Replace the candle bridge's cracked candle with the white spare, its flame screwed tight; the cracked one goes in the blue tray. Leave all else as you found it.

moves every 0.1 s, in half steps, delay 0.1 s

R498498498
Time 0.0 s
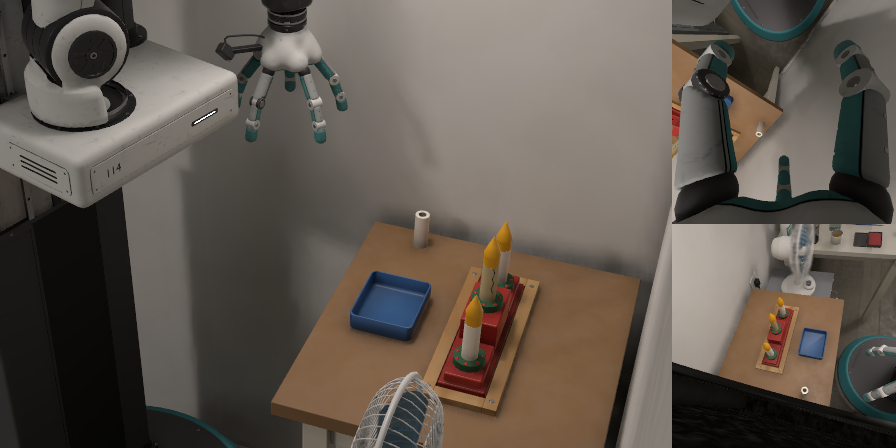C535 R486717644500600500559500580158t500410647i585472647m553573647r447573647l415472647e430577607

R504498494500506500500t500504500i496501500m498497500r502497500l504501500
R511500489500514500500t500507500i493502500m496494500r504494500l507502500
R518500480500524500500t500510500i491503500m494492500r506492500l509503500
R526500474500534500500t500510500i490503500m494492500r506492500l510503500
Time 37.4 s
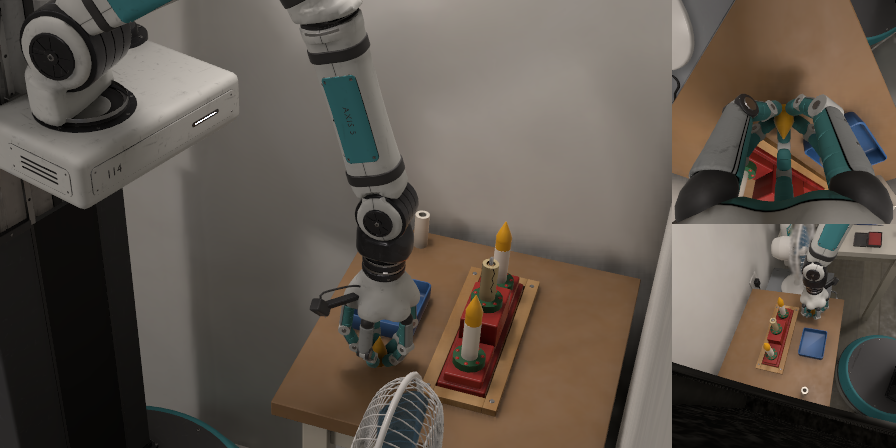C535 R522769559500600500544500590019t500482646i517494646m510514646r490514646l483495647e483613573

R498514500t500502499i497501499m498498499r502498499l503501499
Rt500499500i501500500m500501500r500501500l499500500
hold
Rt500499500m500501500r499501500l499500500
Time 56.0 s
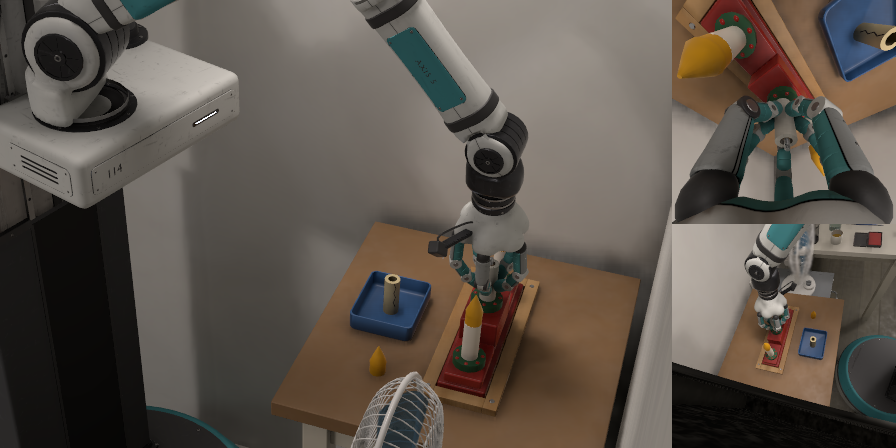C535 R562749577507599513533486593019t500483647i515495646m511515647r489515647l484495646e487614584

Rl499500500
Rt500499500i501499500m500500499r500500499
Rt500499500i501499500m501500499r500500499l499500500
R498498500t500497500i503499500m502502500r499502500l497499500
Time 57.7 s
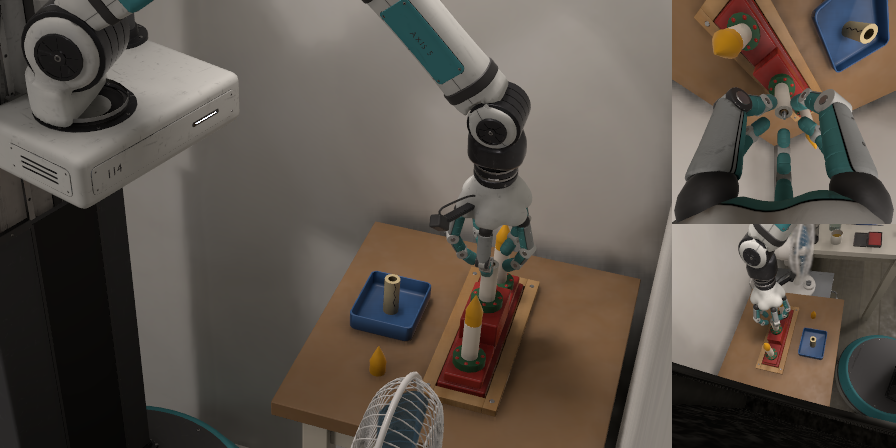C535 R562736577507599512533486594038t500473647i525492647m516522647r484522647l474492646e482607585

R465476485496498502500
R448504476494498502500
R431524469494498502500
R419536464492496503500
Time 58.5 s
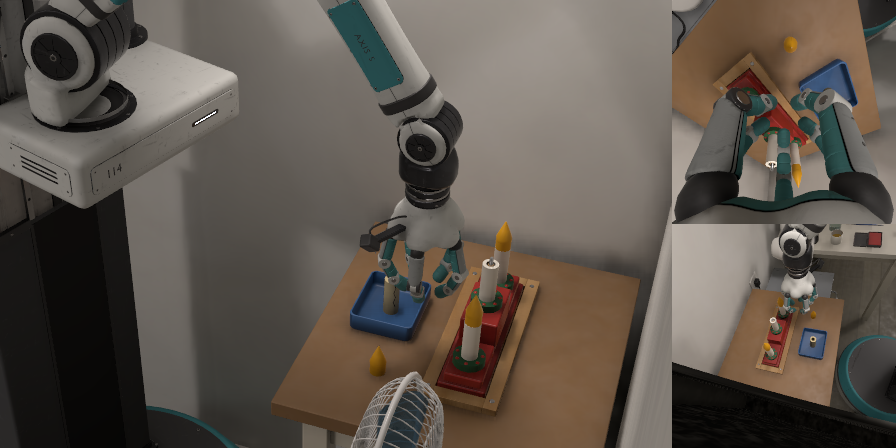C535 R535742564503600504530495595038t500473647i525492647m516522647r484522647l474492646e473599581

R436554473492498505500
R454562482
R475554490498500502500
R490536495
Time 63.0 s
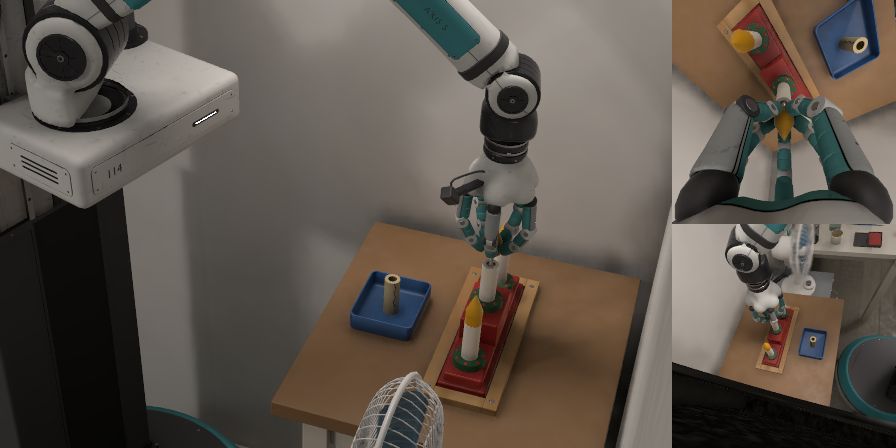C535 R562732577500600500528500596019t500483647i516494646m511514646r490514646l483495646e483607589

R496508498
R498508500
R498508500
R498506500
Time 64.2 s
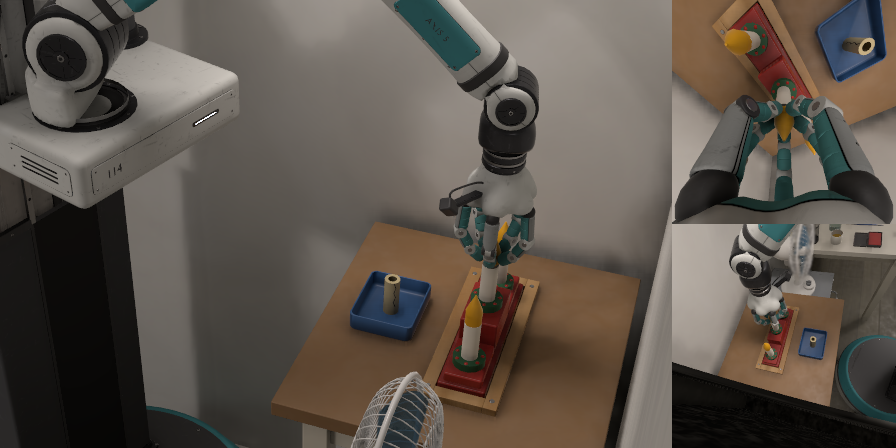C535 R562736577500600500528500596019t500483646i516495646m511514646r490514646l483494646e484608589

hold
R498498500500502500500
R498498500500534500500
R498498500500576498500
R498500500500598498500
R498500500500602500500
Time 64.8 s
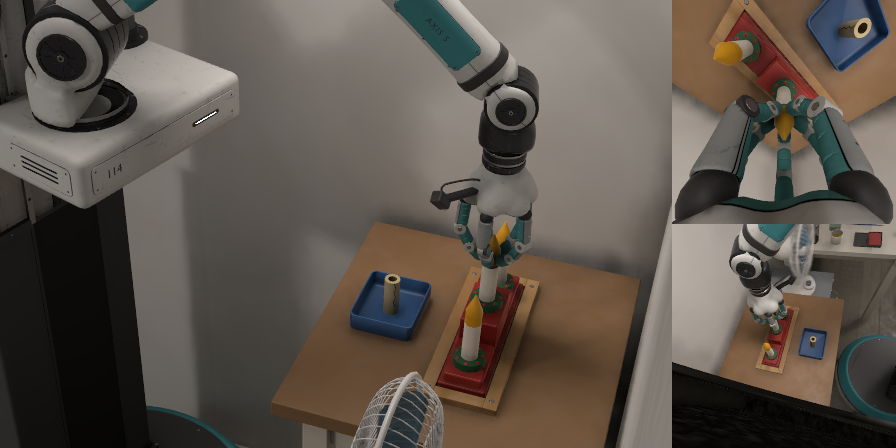C535 R562736577500600500554500584019t500483646i516495646m511514646r490515646l483494646e484608589

R498500500500602500500i488504494m492491493r506489494l510503495
R498500500500602500500
R498498498500602498500
R498498498500602498500
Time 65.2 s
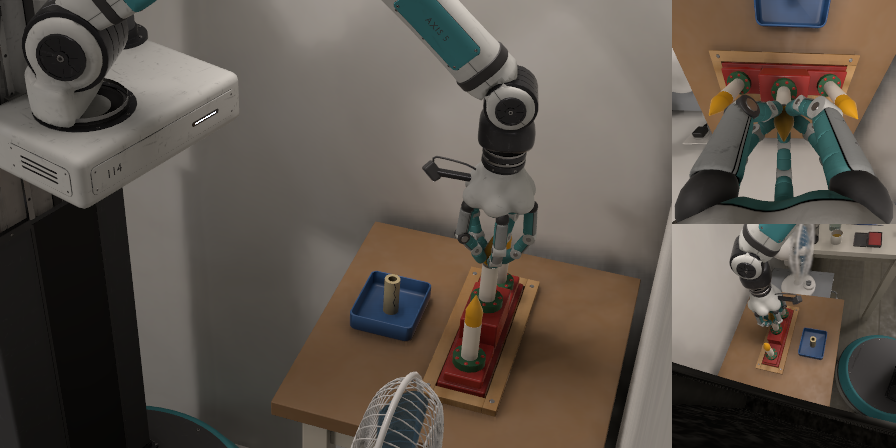C535 R562736578500600500598500521018t500483646i516495646m510514646r489514646l483494646e484609589

R498498498502602500500
R498498498502604500500
R498500498500604498500
R496500498500602498500
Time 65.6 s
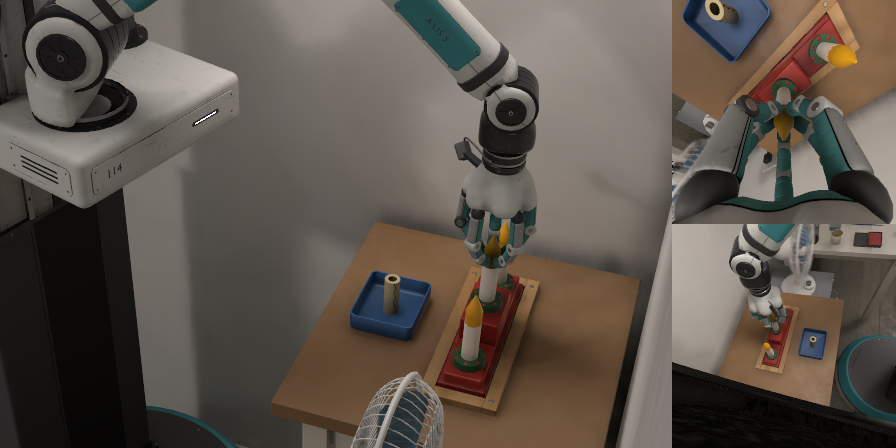C535 R562736578500600500584500446019t500483646i516495646m510514646r489514646l483494646e484609589

R496498498500602500500
R498498498500602500500
R498498498500602500500
R496498498500602500500
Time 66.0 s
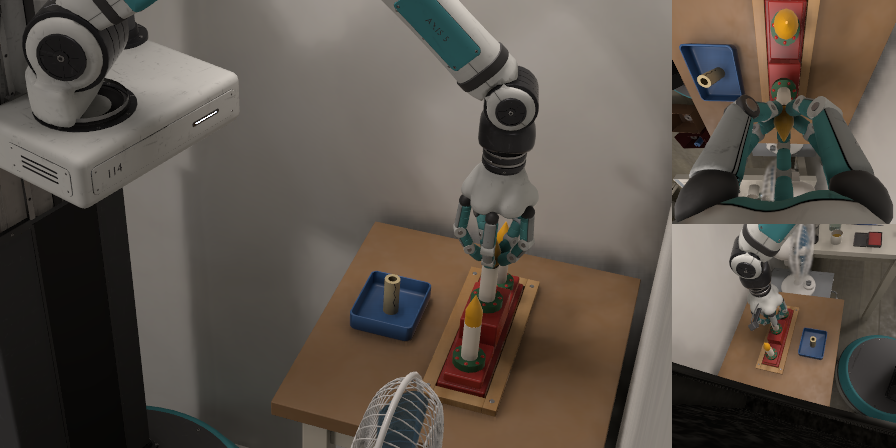C535 R562736578500600500521500402018t500483646i516495646m510514646r489514646l483494646e484609589

R496500500500602500500
R496500500500602498500
R496498500500604498500
R496498500500604500500
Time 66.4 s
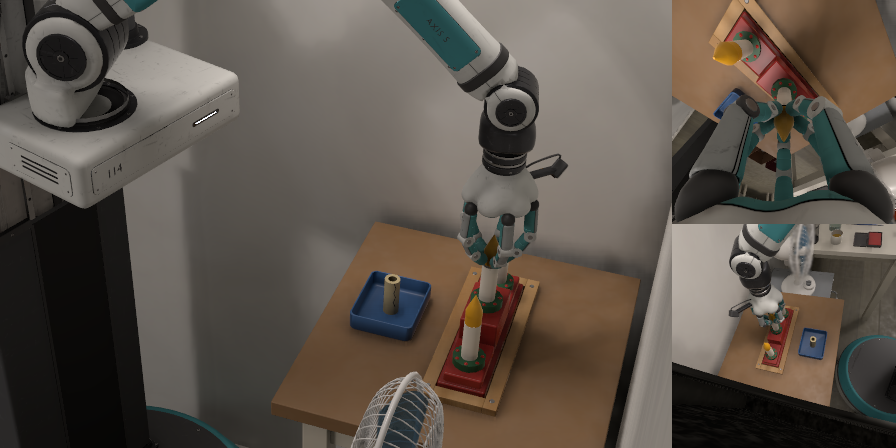C535 R562736577500600500446500416018t500483646i516495646m510514646r489514646l483494646e484608589

R498500498500602500500
R498500500500598500500t500508496i490503495m493492495r506491495l509503496
R496498500500570500500t500503498i496501498m497497498r503496498l504501498
Rt500499500i501500500m501500500r499500500l500499500
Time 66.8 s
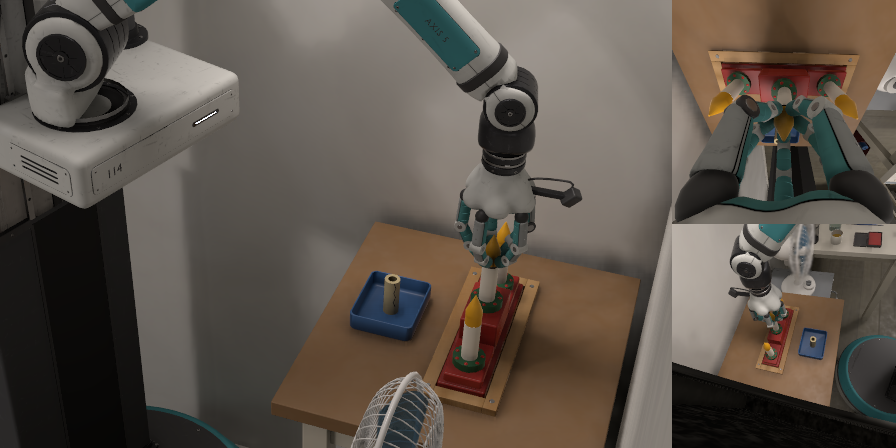C535 R562736577500600500402500478019t500483646i516495646m510514646r489514646l483494646e484608589

R496496500500472500500l499500500
R496494500500424500500t500499500m500501500r499501500l499500500
R498494500500402500500i500499500
R498494500500398500500t500498499i501499499m501502499r499502499l498500499
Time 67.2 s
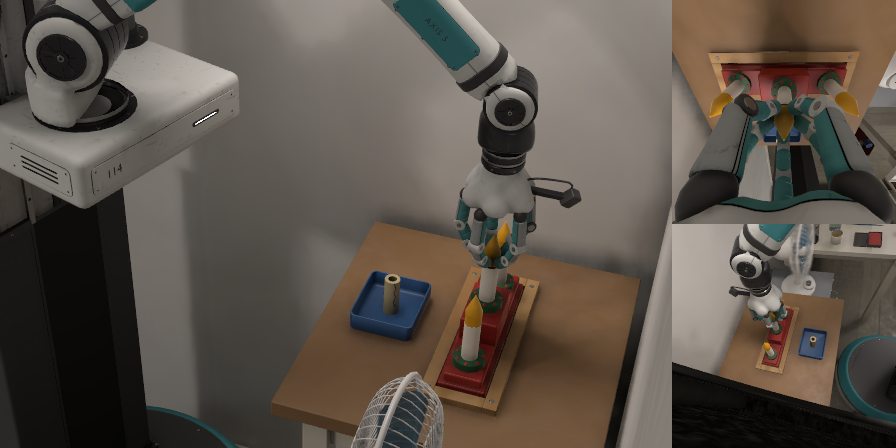C535 R562736577500600500411500455023t500481647i519495647m512515647r488515647l482494646e484608589

R498496500500396500500t500496499i503498499m503503499r498503499l496499499
R498496498500396500500t500497500i504498499m503503499r498503500l497499500
R498496498500396500500i503499500m502502500
R496498500500396498500m500501501
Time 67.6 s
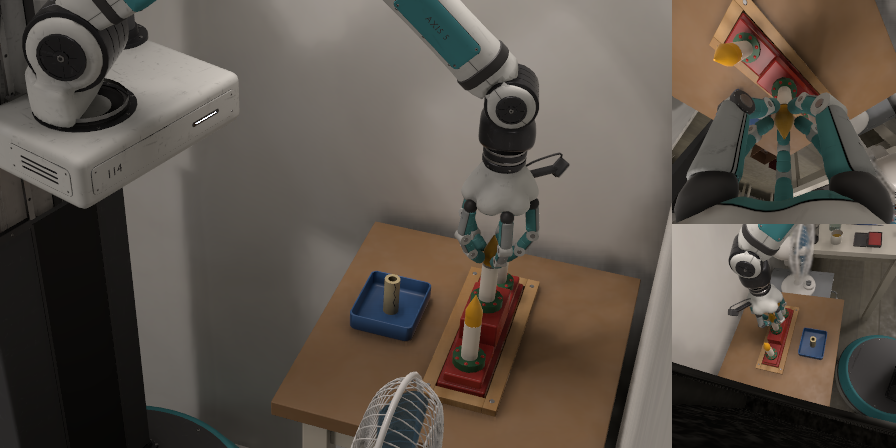C535 R562736577500600500470500405029t500477646i521493646m514518646r486518646l479493645e484608589

R496498500500398498500t500499500
R498498500500398500500
R498498498500396500500l499500501
R498498498500396500500
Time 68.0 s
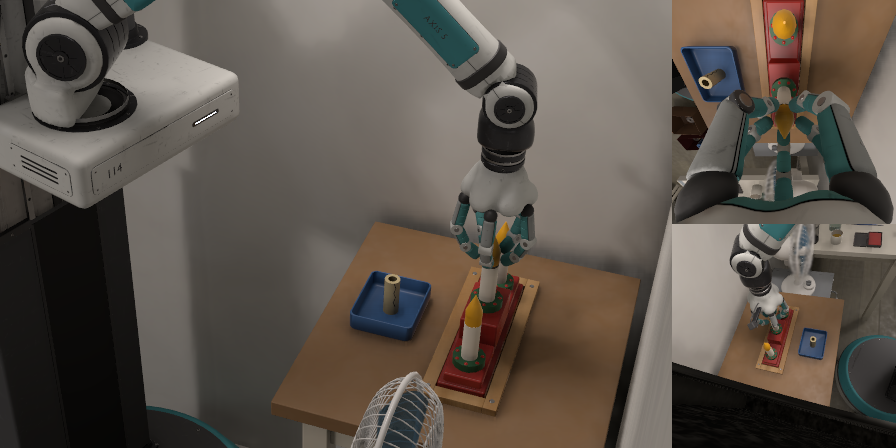C535 R562736578501600500537500407030t500477646i522493646m514519647r486518647l478493646e484608589

R498496500500398500500
R496498500500398500500
R496498500498396500500
R498498498498396500500
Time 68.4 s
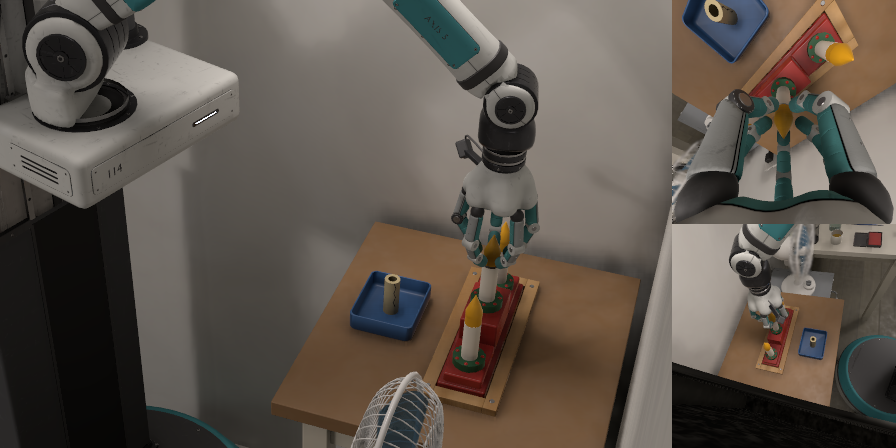C535 R562736578500600500592500462030t500476646i522493646m514519647r486518647l477493647e484608589

R498498500500396500500
R498498500500396500500
R496498500500398500500
R496498500500398500500
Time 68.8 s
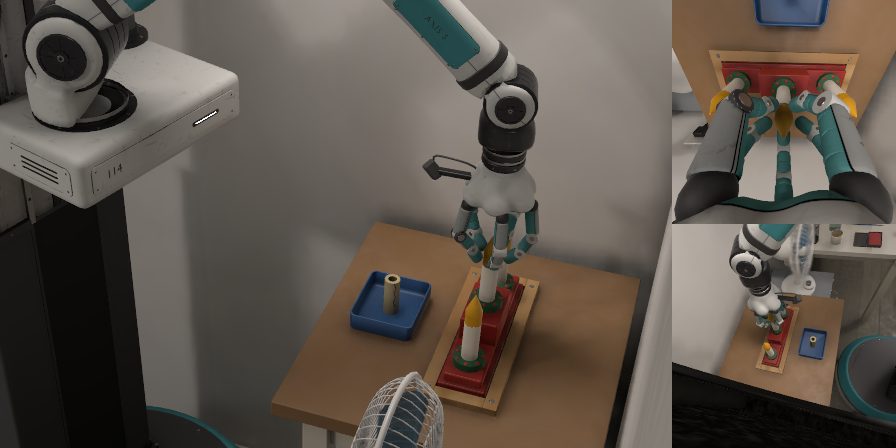C535 R562736577500600500592500540030t500476646i522493646m514519647r486518647l477493647e484608589

R498498498500396500500
R498496498500396500500
R496496500500396500500
R496498500500396500500
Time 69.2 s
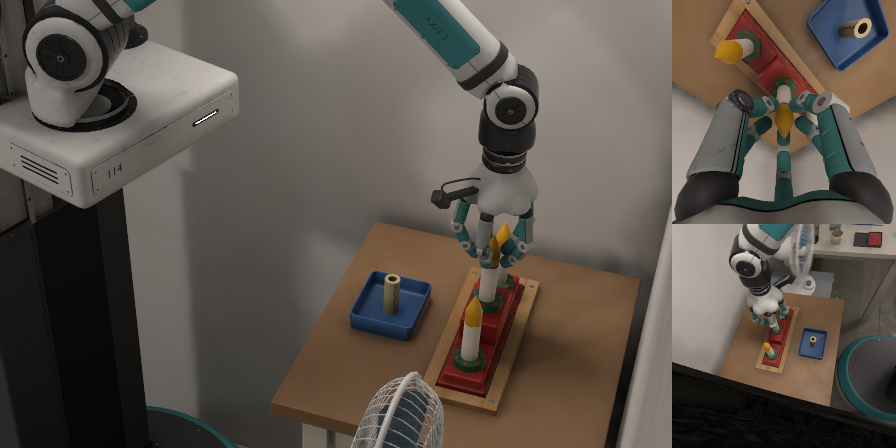C535 R562736577500600500527500596030t500476646i522493646m514519647r486518647l477493647e484608589

R498498500500398500500
R498498500500398500500
R498498500500396498500
R496498498500396498500t500503500i498500501m498497500r502498500l504501500
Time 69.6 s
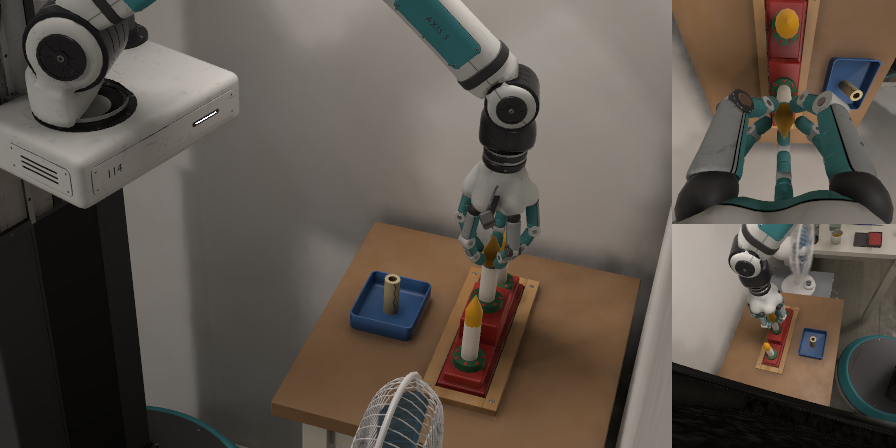C535 R562736578500600500459500591030t500476646i522493646m514519647r486518647l477493647e484608589

R496498498498396500500t500505500i496501501m497496500r503496500l505502500
R498498500500416500500i496501500m497496500r503496500l505502500
R498498500500458500500t500505500i494502500m497496500r503496500l506502500
Rt500505500i494502500m499498500r503496500
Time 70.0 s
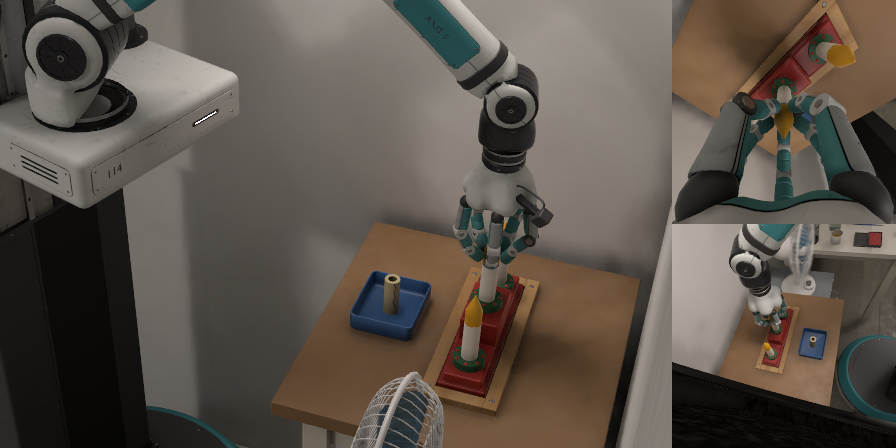C535 R562736578500600500408500540023t500480646i519494647m511516647r488516647l481494647e484608589

Rt500501499i497501498m498497498r502498498l503501498
Rt500504497i493502495m495493495r505494495l508502495
R496498500500520500500t500507495i489503492m493489492r508490492l512504492
R498498500500560500500t500508495i489504493
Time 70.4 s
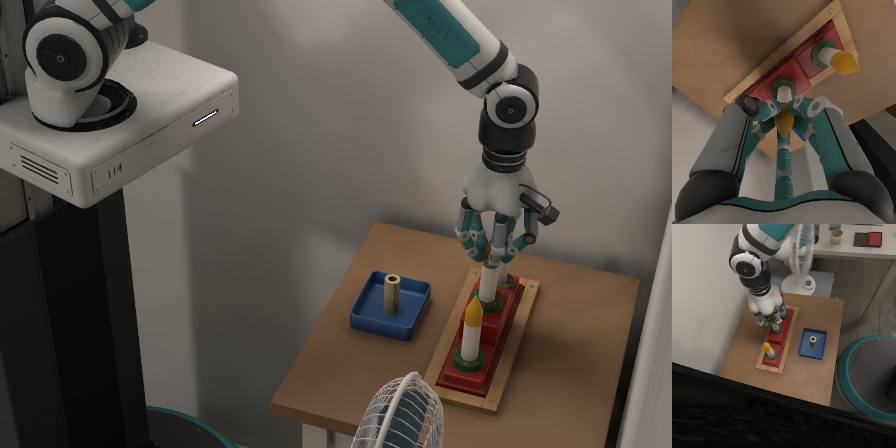C535 R562736577500600500407500536021t500481647i517494647m510515647r489514647l483494647e484608589

R498498500500590498500t500508496m493491494r507491494
R498496498500600498500t500506497i491504495m493492495r505492495l510503495
R496496498500602500500t500507496i490505494m492491494r506491494l511503494
R498496500500602500500
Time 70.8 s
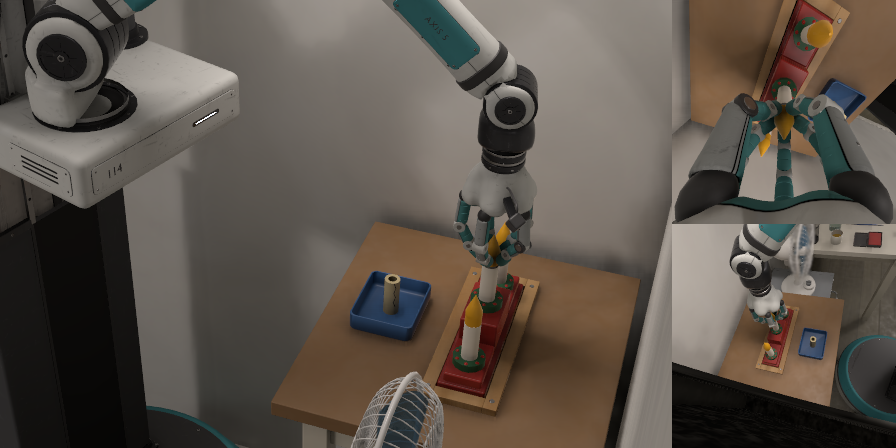C535 R562736577500600500442501582019t500482646i517494646m511514646r490514646l483495646e484608589

R498496500500600500500
R496496500500600500500t500507497r506491495
R496496500500602498500
R498496500500602498500
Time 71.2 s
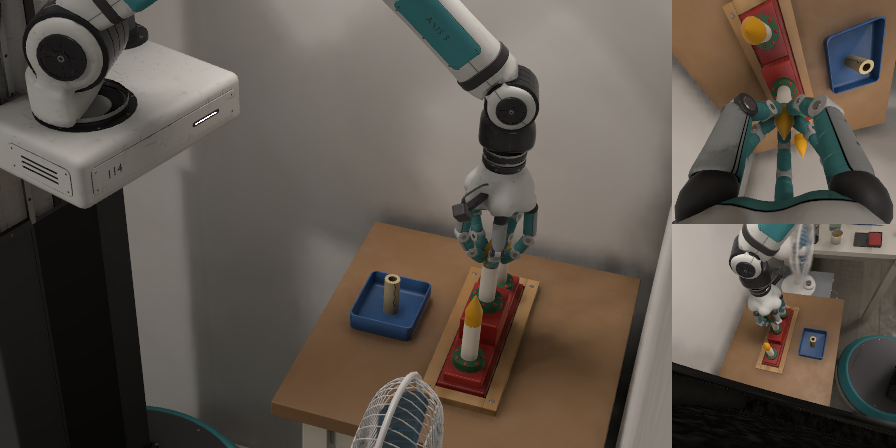C535 R562736577500600500516500599019t500482646i517494646m511514646r490514646l484495646e484608589

R498496500502600500500
R498498500502600500500
R498496500500602500500
R496496500500602500500
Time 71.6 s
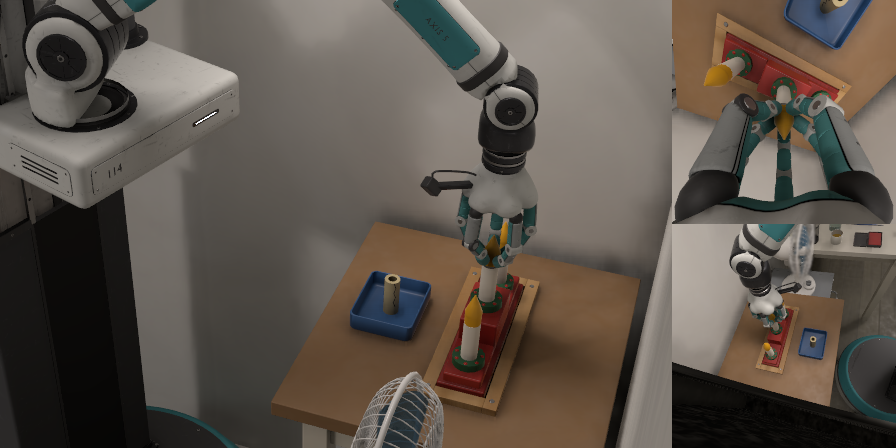C535 R562736577500600500581500559019t500482646i517494646m511514646r490514646l484495646e484608589

R498498500500600500500
R498496498500600500500
R496496500500602500500
R496498500500602498500
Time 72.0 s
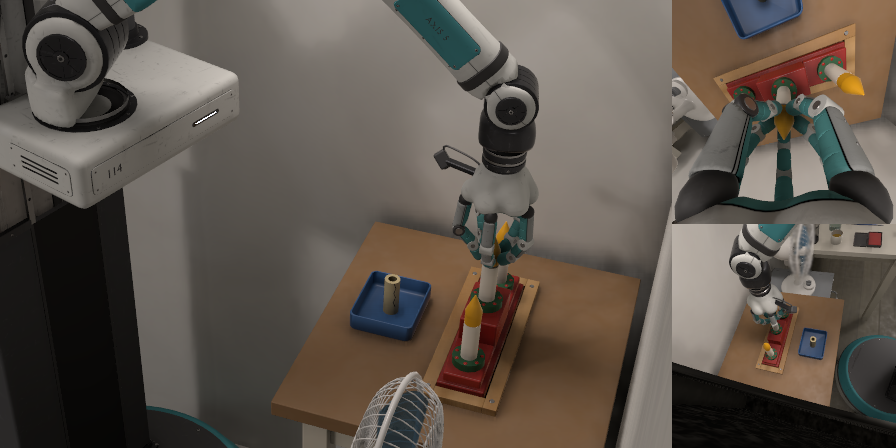C535 R562736577500600500597500476019t500482646i517494646m511514646r490514646l483495646e484608589

R498496500500600498500
R498496498502600500500
R498496498502602500500i490505495m492491494r505490494l512502494
R498496500500602500500
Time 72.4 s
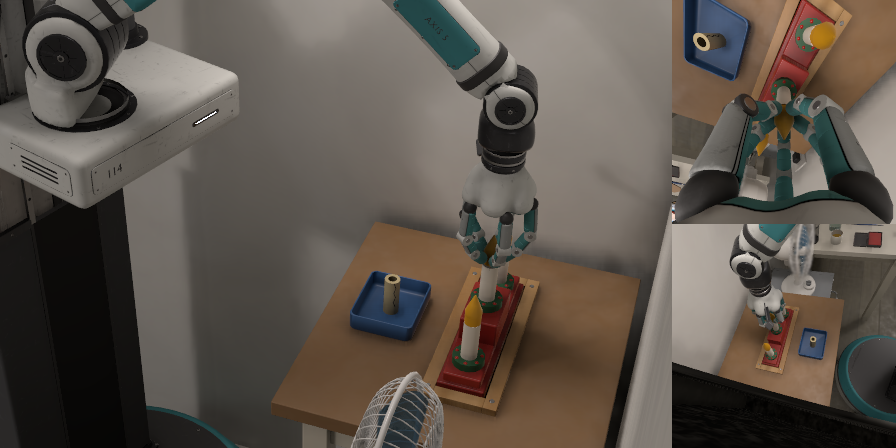C535 R562736578500600500561500421019t500482646i517494646m511514646r490514646l484495646e484608589

R496496500500600500500
R496498500500600498500
R498498498500602498500
R498496498500602500500
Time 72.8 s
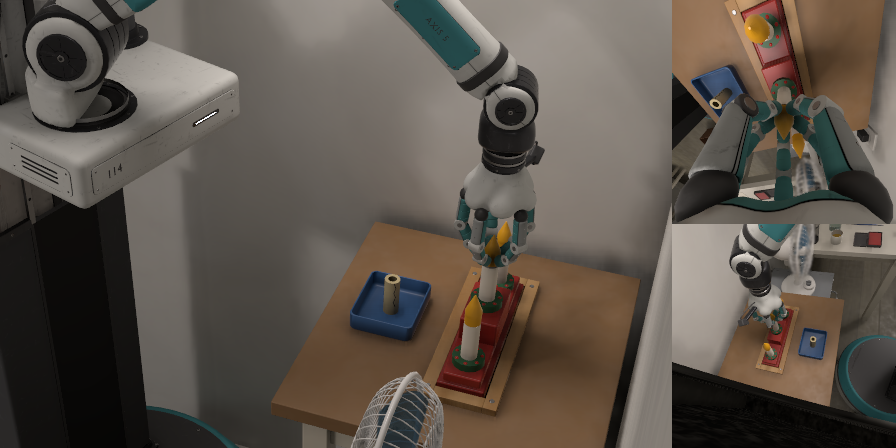C535 R562736578500600500488500401019t500482646i517494646m510514646r489513646l484494646e484608589

R498496498500602500500
R498498500500600500500
R496498500500600500500
R496496500500602500500
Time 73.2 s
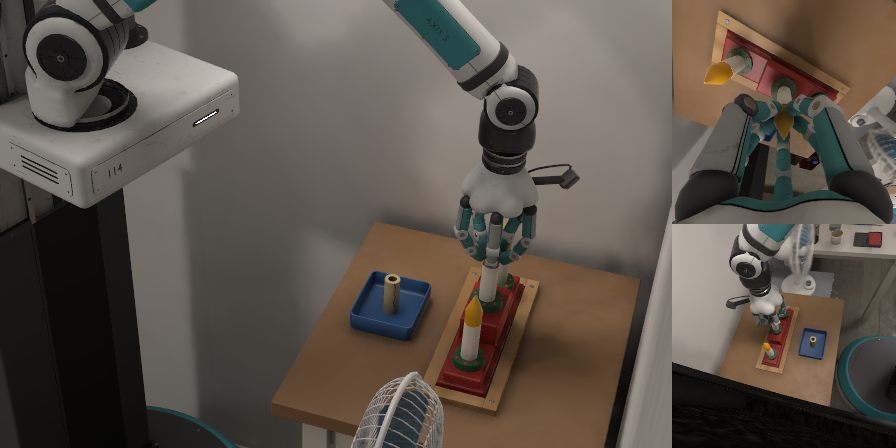C535 R562736578500600500422500438019t500482646i517494646m510514646r489513646l484494646e484608589

R498496498500584498500t500504498i495503497m496495497r504495497l507502497
R498496498500544498500t500501500i499500500m500499500r500499500l501500500
R496496500500494500500t500499500i501500500m500501500r500501500l499500500
R498496500500442500500m500501500
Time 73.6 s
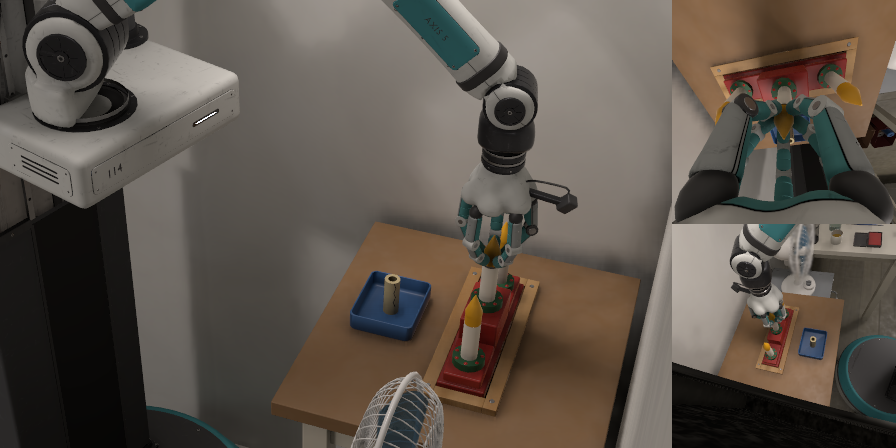C535 R562736577501600500400501491020t500482646i517494646m510515646r489514646l483494647e484608589

R498496500500408500500t500499499i501500499m500501499r500501499l499500499
R496496500500398500500m501500499r500501499
R496498498500396500500t500497500i503499500m502502500r498502500l497499500
R498498498500396500500i503498500m503502500r498502500
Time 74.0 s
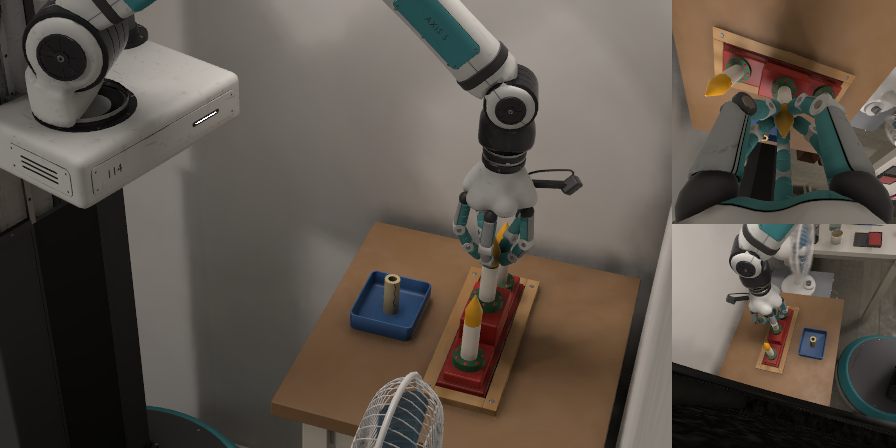C535 R562736578500600500422500437023t500480646i519494646m511517646r488515646l481494646e484608589

R498498500500398500500i502499500m502501500
R496498500500398500500m501501500r499502500l498500500
R496498500500396500500t500499500
R498498500500396500500l499500500
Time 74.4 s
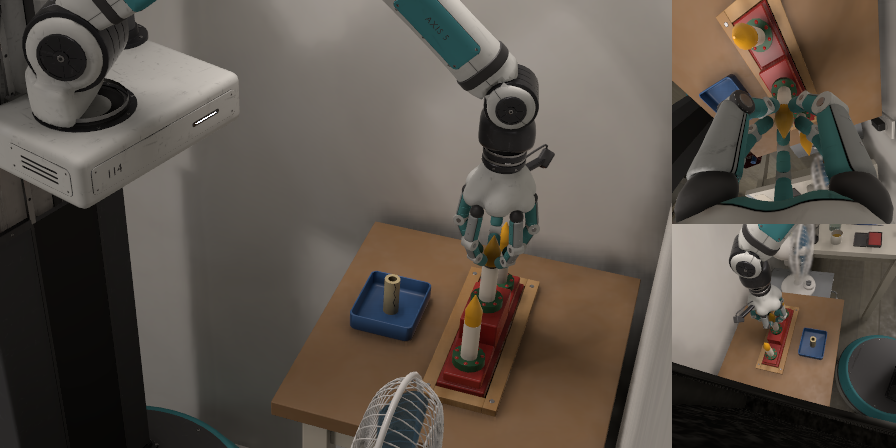C535 R562736578500600500490500400028t500478646i521493646m513518646r486517646l479493647e484608589

R498498500500396500500i501500500
R498498498500396500500r500501501
R498498498500396500500
R496498500500398500500m501501500
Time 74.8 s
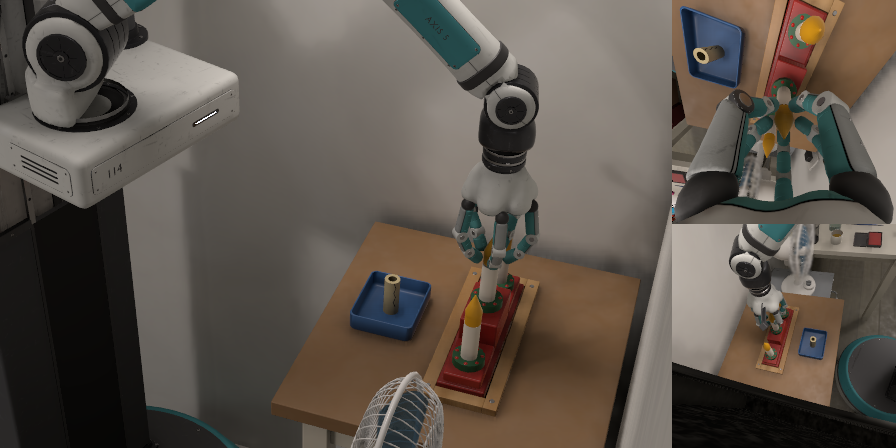C535 R562736577500600500565500424030t500477646i522493646m513518646r486519646l478493647e484608589

R496498500500398500500
R498496500500396500500
R498496498500396500500
R498498500500396500500
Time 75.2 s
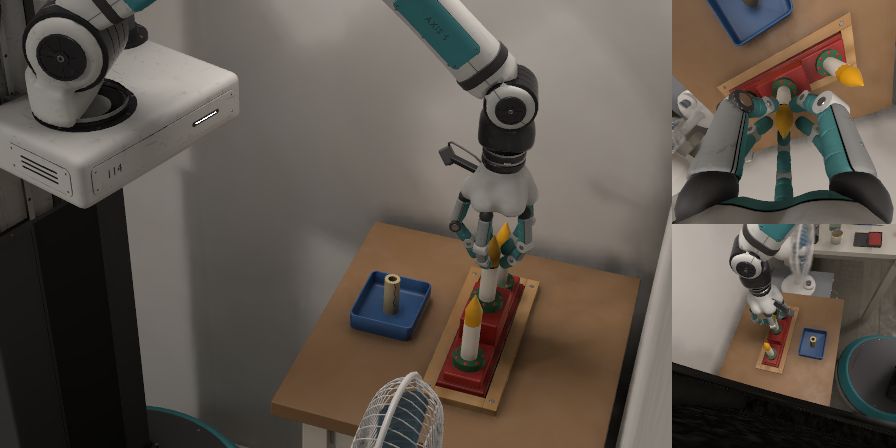C535 R562736578500600500600500492031t500477646i522493646m514519646r486519647l478493647e484608589

R496498500500398500500
R496498500500398500500
R498498498500396500500
R498498498500396500500
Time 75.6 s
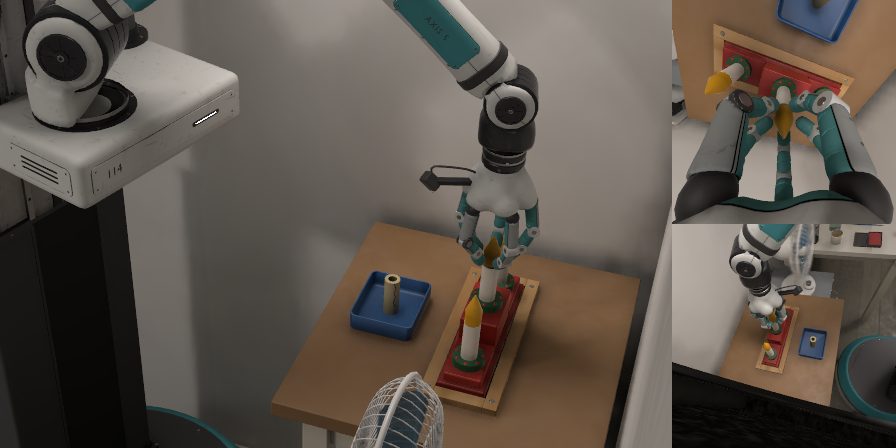C535 R562736578500600500575500566031t500477646i522493646m514519646r486519647l478493647e484608589

R498498500500396500500
R496498500500396500500
R496498500500398500500
R498496500500398498500
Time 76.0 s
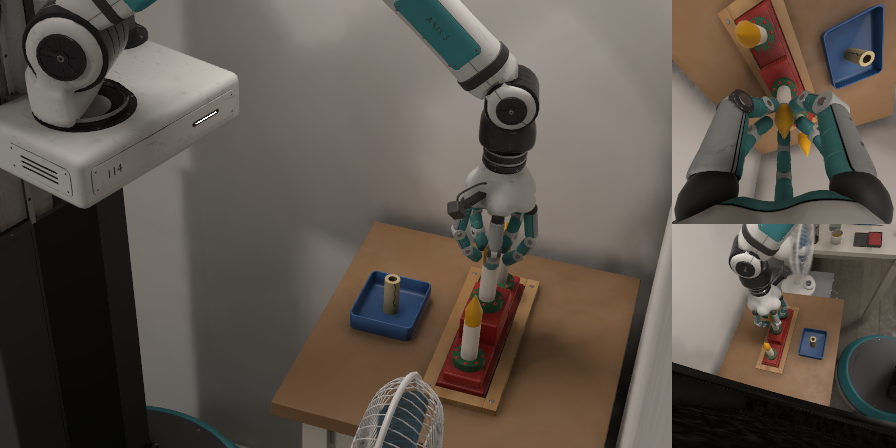C535 R562736577500600500496500600031t500477646i522493646m514519646r486519647l478493647e484608589

R498496500500396498500
R496498500500396500500t500501501i499500501m499499501r502498500l502501500
R496498498500396500500t500504501i496501501m497496501r503495500l505501500
R498498498500404500500t500505500i496501500m497496500r503495500
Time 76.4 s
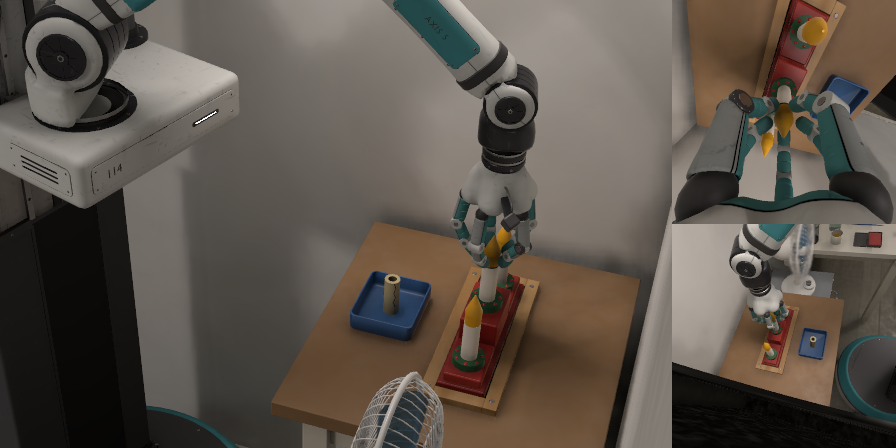C535 R562736578500600500426500567030t500477647i522493647m514519647r487519647l479493647e484608589

R498498500500442500500t500506500i494502500m496495500r504495500l505501500
R498498500500480500500t500506500i494502500m496495500r503496500l503501500
Rt500501499i499500499m499498499r502498498l502501499
Rt500504497i495502497m496494496r505494496l506503497
